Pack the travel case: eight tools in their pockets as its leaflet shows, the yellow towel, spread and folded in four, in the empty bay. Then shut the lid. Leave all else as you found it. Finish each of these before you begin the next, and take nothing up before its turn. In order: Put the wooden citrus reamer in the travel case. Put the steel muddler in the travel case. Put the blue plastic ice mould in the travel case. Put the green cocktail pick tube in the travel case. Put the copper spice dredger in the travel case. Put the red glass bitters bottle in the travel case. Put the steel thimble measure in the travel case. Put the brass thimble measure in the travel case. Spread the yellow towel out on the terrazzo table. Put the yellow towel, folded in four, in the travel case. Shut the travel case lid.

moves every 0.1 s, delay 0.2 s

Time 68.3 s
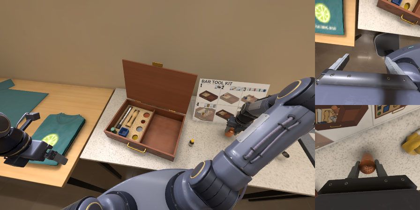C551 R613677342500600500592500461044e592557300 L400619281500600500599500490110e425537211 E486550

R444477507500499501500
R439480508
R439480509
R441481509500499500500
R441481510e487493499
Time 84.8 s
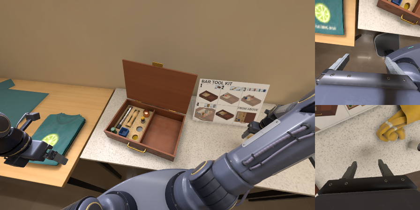C551 R634664321500600500593500462065e591550286 L400619282500600500599500490110e425537211 E486550

R560505481
R561504481
R556503482
R548502484
R538501487
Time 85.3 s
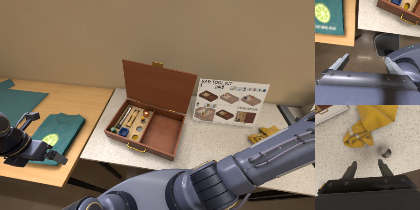C550 R667667311499600500592501461065e607565286 L400618282500600500599500490110e425537211 E486550

R526501491500501499500
R512500496
R504499498
hold
hold
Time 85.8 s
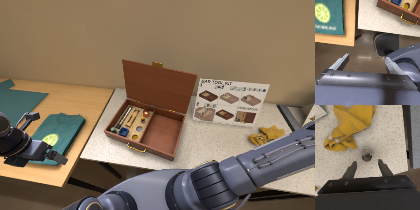C550 R679667307499600500592501460065e613574285 L400618282500600500599500490110e425537211 E486550

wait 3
R498498500
hold
hold
R499499500
hold
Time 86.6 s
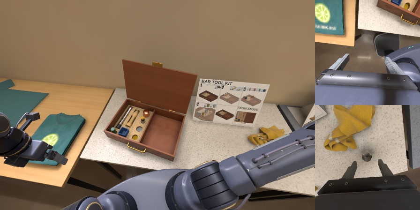C550 R679667307500600500592500460065e612574285 L400618282500600500599500490110e425537211 E486550

R499501500
R499509500
R499518501
R499526502500499499500
R499530501
R499527500
R499521500501500500466
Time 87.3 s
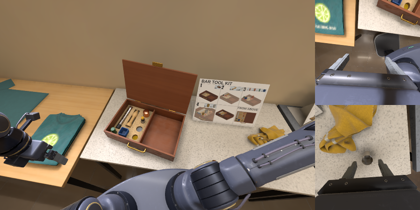C550 R679675308500600500592500461065e614577286 L400618282500600500599500490110e425537211 E486550

R499511500
hold
hold
hold
hold
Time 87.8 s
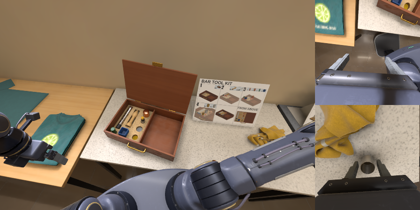C550 R679684308500600500592500461048e616583287 L400618282500600500599500490110e425537211 E486550

R499497499
R499488499
R495477500
R480471504
R463472508
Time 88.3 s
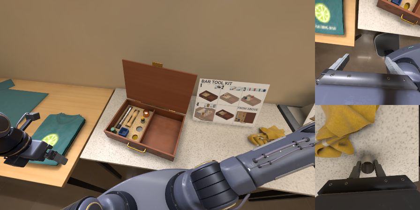C550 R678681308500600500592500461038e615579286 L400618282500600500599500490110e424537211 E486550

R449478511
R441485512
R437488513500499501500
R437488513
R438488513
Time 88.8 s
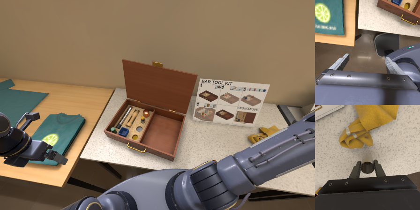C550 R655670313501600501592499461038e600558287 L400618282500600500599500490110e425537211 E486550

R438489513
R438489513
R436489513500499500500
R438489512
R437489513
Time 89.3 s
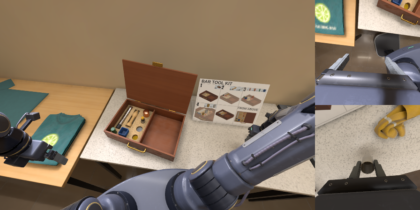C550 R624665320500600501593500462038e587546285 L400618282500600500599500490110e425537211 E486550

R438490513
R438490513500499501500
R438491513
R441491512
R464495507
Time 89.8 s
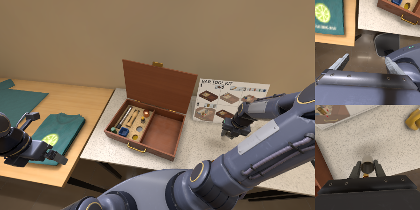C550 R591659327501600501593499463038e576539281 L400619282500600500599500490110e425537211 E486550

R487498502
hold
hold
hold
hold
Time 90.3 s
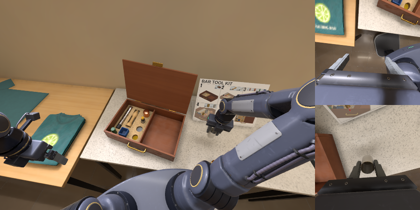C550 R575657330500600500593500464038e574538280 L400619282500600500599500490110e425537211 E486550

R501500500
hold
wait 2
R474496505
R448493510
R435492513499499500500e498503515
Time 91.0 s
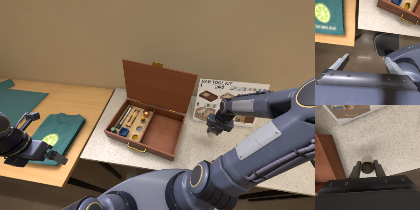C550 R574657330500600501593500463038e573538281 L400619282500600500599500490110e425537211 E486550

R437494512
R438495512
R437495512501499500500
R437496512
R435497512
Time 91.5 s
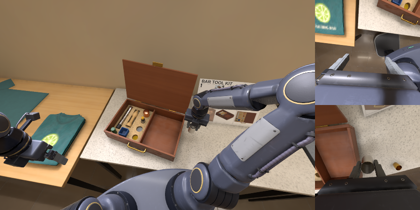C551 R541654337501600500593499464038e570540293 L401619282500600500599500490110e425537211 E486550

R437499512500500501500
R437501512
R437502511
R437504511500499501500e462517532
R438506510e461519529
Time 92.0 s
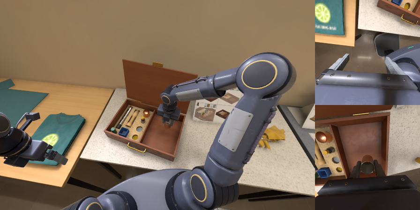C551 R510654343501600500594499465038e558544308 L401619281500600500599500490110e425537211 E486550

R439508510e457520525
R444513509e456522521
R452520508e459524519
R471528505501499500500e471522515
R487532502
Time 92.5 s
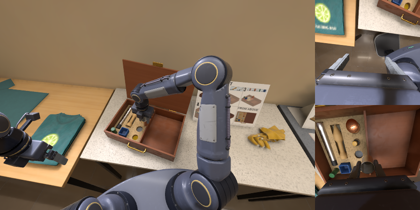C551 R474659349501600499594499466038e531558324 L401619281500600500599500490110e426537211 E486550

R498531501
R501525500
R502513499
R501504499
hold
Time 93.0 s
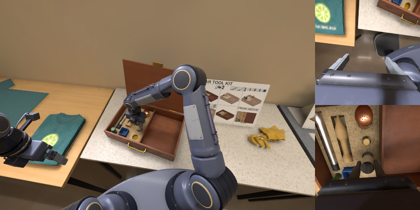C551 R468674350501600500594499467038e523565329 L401619281500600500599500490110e426537210 E486550

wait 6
R502499499
hold
hold
hold
R502503500500500501500
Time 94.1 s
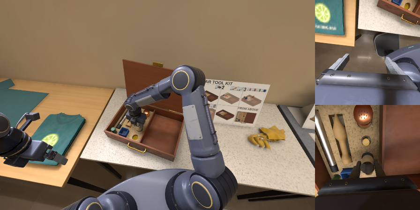C551 R468675350501600500594499467038e524565329 L401619281500600500599500490110e425537210 E486550

R503506500
R502507500
R501506500
R501506500
R501506499
hold
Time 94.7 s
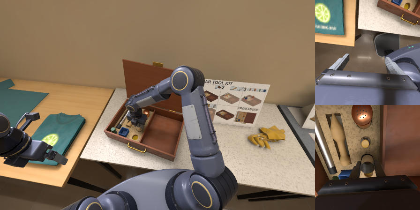C551 R469678350500600500594500467038e523567330 L401619281500600500599500490110e426537210 E486550

R501501499
hold
hold
R501503499
R500507499500500500510
R500505499500500500507
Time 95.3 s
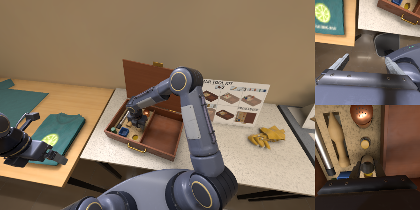C551 R469680350500600500594500467038e523568330 L401619281500600500599500490110e426537210 E486550

R501501500
hold
hold
hold
R501498499
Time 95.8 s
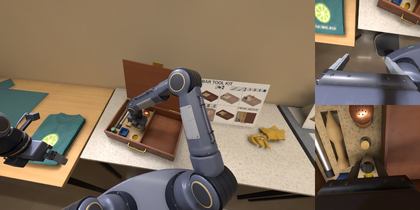C551 R468682351500600500594500467045e522569331 L401619281500600500599500490110e426537210 E486550

R501489499
R502478498
R507467497501498500500
R515462494501495500503e524477488
R533470487501488499500e535477487
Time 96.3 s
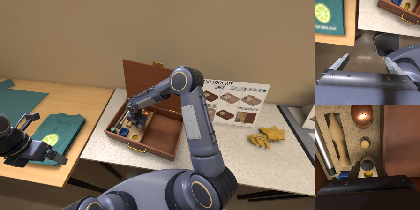C551 R469676350500600500594500467045e525564328 L401619281500600500599500490110e426537210 E486550

R550483481501482499505
R557491479501479500500
R558492479501479500503
R558493479501479500500
R559495479501478500500
